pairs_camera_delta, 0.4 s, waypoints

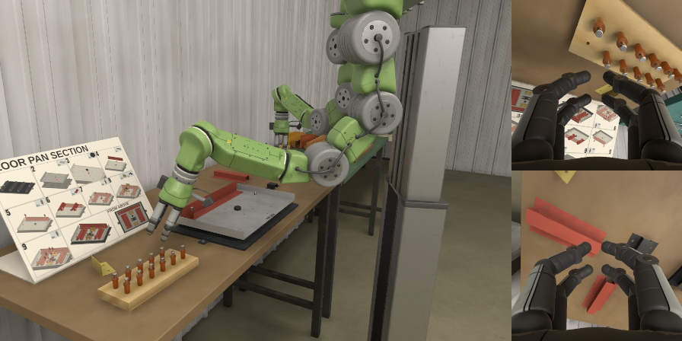R 109 -76 1705, -2 96 26, -8 26 -96, 12, tips 18 -14 147, 18 14 146, -18 14 147, -18 -14 147. L -239 148 962, -44 86 26, -4 27 -96, 15, tips 19 15 147, 18 -16 146, -18 -15 146, -18 15 147. Base. Camera 1352, 2 -96 -27

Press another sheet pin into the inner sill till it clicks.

R: position x=+32 y=-6 z=+33 rotation rx=-0.1 ry=+5.8 rz=+1.6 thumb thumb_x=+0 thumb_y=+0 thumb_z=+0 index index_x=+0 index_y=+0 index_z=+0 middle middle_x=+0 middle_y=+1 middle_z=-1 ring ring_x=+0 ring_y=+0 ring_z=+0 | L: position x=-2 y=+16 z=-15 rotation rx=-0.6 ry=-2.1 rz=-0.4 grip=+1 thumb thumb_x=+0 thumb_y=+1 thumb_z=+0 index index_x=+0 index_y=+0 index_z=+0 middle middle_x=+0 middle_y=+1 middle_z=+0 ring ring_x=+0 ring_y=+0 ring_z=+0 | base forward=+0 left=+0 turn_left=+0.0
